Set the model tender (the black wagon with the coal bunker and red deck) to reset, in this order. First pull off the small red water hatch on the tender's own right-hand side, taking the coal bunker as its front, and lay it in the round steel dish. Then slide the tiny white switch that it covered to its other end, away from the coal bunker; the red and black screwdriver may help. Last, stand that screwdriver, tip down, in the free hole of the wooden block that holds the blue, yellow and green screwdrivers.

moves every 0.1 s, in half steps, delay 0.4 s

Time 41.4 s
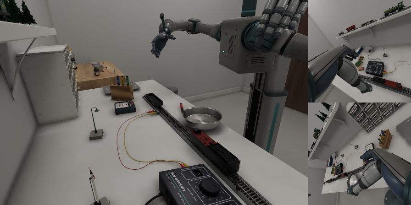C522 R510520487533520408416551481093t515490622i521603619m504605623r487605619l472601598e571499603 L561506364461592489543528585093t515510622i521397619m504395623r487394619l472398598e652532383

hold
Lm500501500
Li498500500m500515501r500508502l500502501
Li496500500m500539494r500536501l501519507
Li495500499m501558477r501558485l504543503
Lm502552466r503562465l509561482
Lm502531470r504540461l509550468
Lr503518471l507527470
Lm501504493r501503489l503508483
Lr500501495
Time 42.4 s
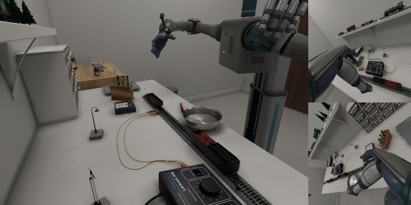C522 R510520487533520408416551481093t515490622i521603619m504605623r487605619l472601598e571499603 L561506364461592489543528585075t515510622i517397619m505443612r487440616l474428605e652532383

hold
L498500500502498502500r500501497l501500498
L494502501507498505500
L490504500513496506500
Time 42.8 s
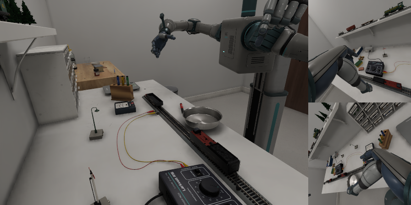C522 R510520487533520408416551481093t515490622i521603619m504605623r487605619l472601598e571499603 L561506364461592489543528585065t515510622i516397619m506464588r491468581l481467572e652532383

L486506500518494509500e493498495
L484506501522492512500e495496497
L482506501527488514500e495496495
L478508502531486515500e488496492
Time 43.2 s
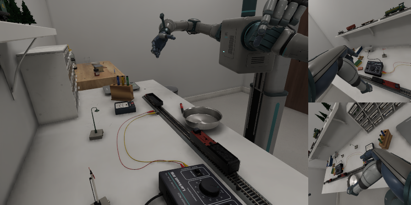C522 R510520487533520408416551481093t515490622i521603619m504605623r487605619l472601598e571499603 L559507364459591493541525588065t515510622i516397619m506464587r491468579l482467570e651532382

L474510500537484516500e488498490
L469510499542482517500e488496490
L469512499543478517500e482496489
L467514500547474516500e484500489
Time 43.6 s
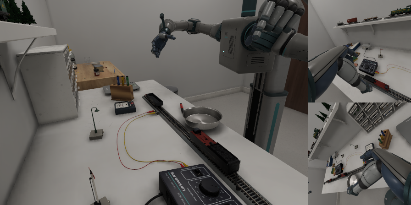C522 R510520487533520408416551481093t515490622i521603619m504605623r487605619l472601598e571499603 L555508365450586507531510594065t515510622i516397619m506464587r491468579l482467570e649531381

L465514500553470515500e483498487
L465516498557468515500e482496487
L465520496557464513500e484496489
L464522494561460510500e480496487
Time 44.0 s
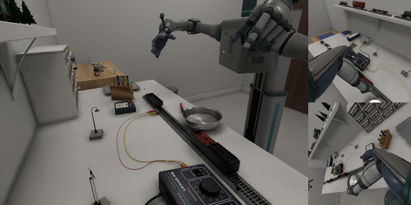C522 R510520487533520408416551482093t515490622i521603619m504605623r487605619l472601598e571499603 L549510365438575523518485597065t515510622i516397619m506464587r491468579l482467570e647531379

L463524496562458508500e480496487
L464528494563454503500e480494487
L466532494565452499500e478494488
L466536494566450495500e473494486
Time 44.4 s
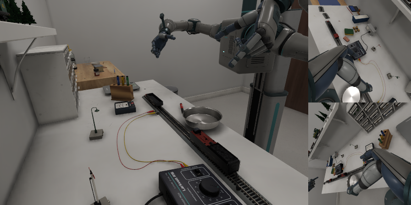C522 R510520487533520408416551481093t515490622i521603619m504605623r487605619l472601598e571499603 L539513365422552534495441580065t515510622i516397619m506464587r491468579l482467570e642530375

L469538495563446491500e473494486
L473542497563444487500e476494488
L477544498562444483500e478494490
L479544497560442482500e476492490
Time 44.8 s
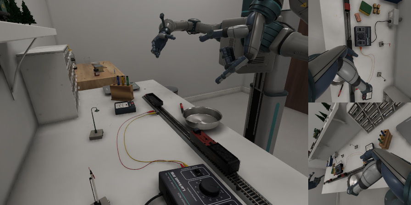C522 R510520487533520408416551481093t515490622i521603619m504605623r487605619l472601598e571499603 L531520364411537525473411536065t515510622i516397619m506464587r491468579l482467570e637528373

L482546499557440478500e476492490
L486548502556440474500e474490490
L489546506552442471500
L493544507549444469500
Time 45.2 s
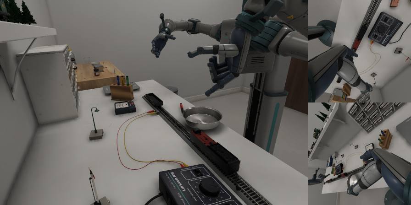C522 R510520487533520408416551482093t515490622i521603619m504605623r487605619l472601598e571499603 L525529362409540504460411478065t515510622i516397619m506464587r491468579l482467570e631527370

L495542509547444468500
L497540509543444466500
L498536511539446465500
L500532512537448465500
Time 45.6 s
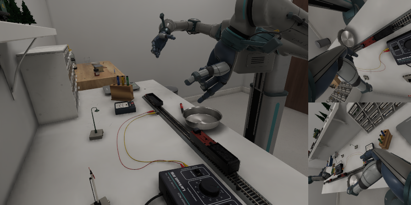C522 R510520487533520408416551482093t515490622i521603619m504605623r487605619l472601598e571499603 L523540362422562486465439429065t515510622i516397619m506464587r491468579l482467570e626525368

L500530512533452466500
L502526512529454469500
L502522512525458469500
L502520510524462472500
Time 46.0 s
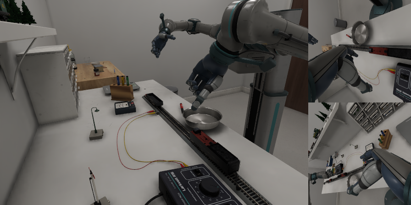C522 R510520487533520408416551482093t515490622i521603619m504605623r487605619l472601598e571499603 L524549365449584481488472405065t515510622i516397619m506464587r491468579l482467570e621524367

L501516508520466474500
L501512508518468477500
L499510508515472479500
L499508506511478482500
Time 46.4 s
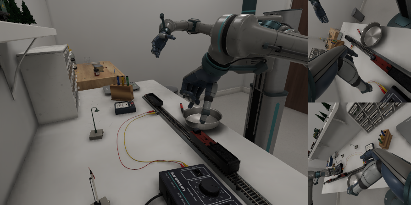C522 R510520487533520408416551481093t515490622i521603619m504605623r487605619l472601598e571499603 L525555367476596487516491402065t515510622i516397619m506464587r491468579l482467570e617523366

L501508504510482486500
L501506504508486488500
L500502502505492493500
L500502502
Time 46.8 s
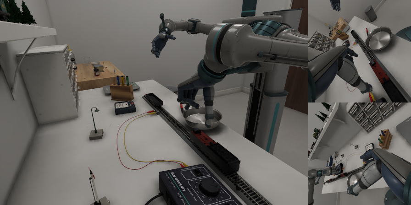C522 R510520487533520408416551481093t515490622i521603619m504605623r487605619l472601598e571499603 L526557369494600495536498407065t515510622i516397619m506464587r491468579l482467570e615522366

hold
L500500500500500500500
hold
hold
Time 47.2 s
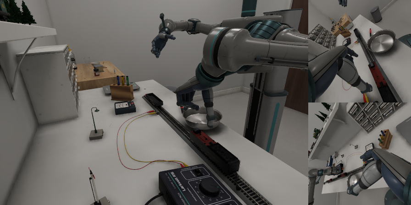C522 R510520487533520408416551481093t515490622i521603619m504605623r487605619l472601598e571499603 L526558370500600499542499409065t515510622i516397619m506464587r491468579l482467570e615521365

Lt500490500i499508502
Lt500488500i499511503
Lt500488500
Lt500491497i500507501
Lt500490490i500508494
Lt500497496
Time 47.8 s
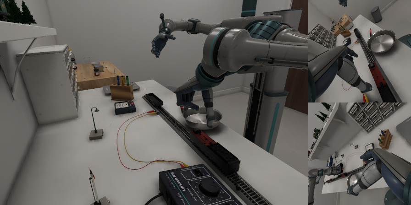C522 R510520487533520408416551481093t515490622i521603619m504605623r487605619l472601598e571499603 L526558370500600499542499409054t515502622i515403620m506464587r491468579l482467570e615521365

Lt500498496i500505493
Lt500498498i500501499
Lt500491496i500506502m500500498r500501497l501501499
Lt500498498i500501500m500499500r500500499l500500501
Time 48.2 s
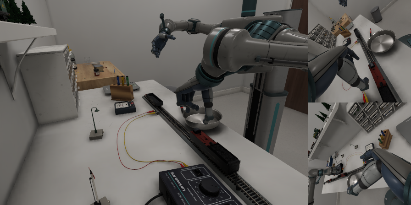C522 R510520487533520408416551481093t515490622i521603619m504605623r487605619l472601598e571499603 L526558370500600499542499409038t515491617i515412620m506464587r491468579l482467570e615521365

Lt500496500i501505499m500500498r500501498l500500499
Lt500494500i501508497m500502496r500501496l501500497
Lt501489499i502512497
Li504505502
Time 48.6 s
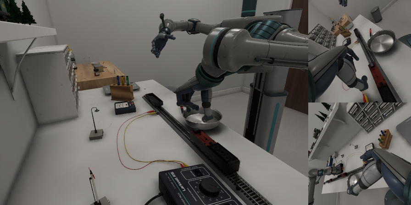C522 R510520487533520408416551481093t515490622i521603619m504605623r487605619l472601598e571499603 L526558370500600499542499409030t515486613i515418617m507464586r491469578l482468570e615521365

Li504505502
Lt500498500i503505502
Li503505501l501500500
Li503505501
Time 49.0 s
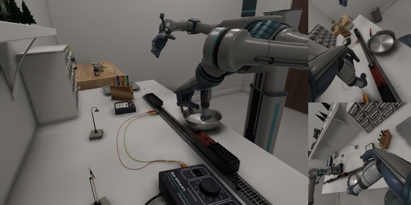C522 R510520487533520408416551481093t515490622i521603619m504605623r487605619l472601598e571499603 L526558370500600499542499409019t516480613i517427614m507466583r491470575l482468567e615521365

Li502505501
Li501505501l501500500
Li500505501
Li499505501
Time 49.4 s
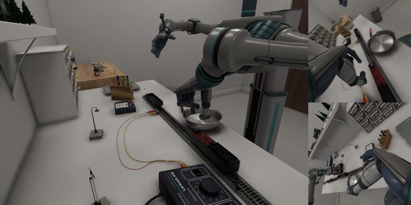C522 R510520487533520408416551481093t515490622i521603619m504605623r487605619l472601598e571499603 L526558370500600499542499409012t516476613i522432617m507466582r491470574l482468566e615521365

Li499505500
Li499505500
Li500505500
Li500505500
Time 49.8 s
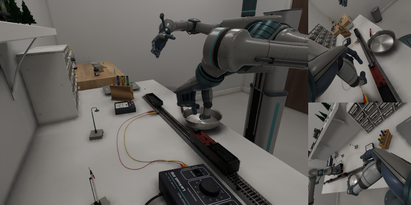C522 R510520487533520408416551481093t515490622i521603619m504605623r487605619l472601598e571499603 L526558370500600499542499409009t516476613i522438618m507466582r491470574l483468566e615521365

L500506500i500505500
L500518502i499505500
L502528502i499506499
L502532502500498500500i499508497
